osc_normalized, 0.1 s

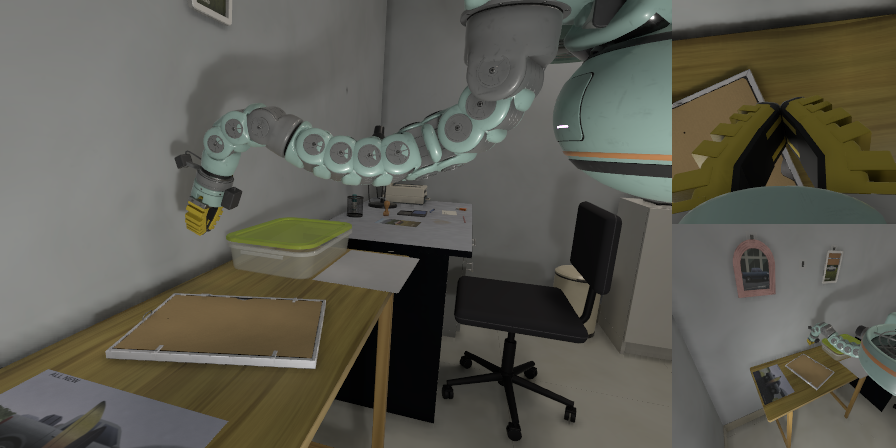R 789 34 155, 40 -10 -91, 2 -99 12, 0. Camera 284 684 327, 31 -93 -20, -95 -32 3

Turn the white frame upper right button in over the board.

[0.000, 0.000, -0.061, 0.000, 0.000, 0.000, 1.00]
